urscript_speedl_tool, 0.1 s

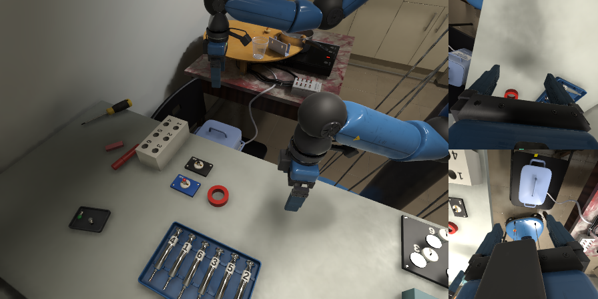R -18 427 704, 0 100 0, 14 0 99, 94. L 161 472 291, 0 100 0, -14 0 -99, 94. Base. Camera 606, 0 76 65, 100 0 0

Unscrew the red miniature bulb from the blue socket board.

speedl(in_tool([0.000, 0.000, 0.000, 0.00, 0.00, 0.00]), a=5) # right
rq_move(0) # right
speedl(in_tool([0.000, 0.000, 0.000, 0.00, 0.00, 0.00]), a=5) # left
rq_move(0) # left
set_base([0.087, 0.037, -0.15])
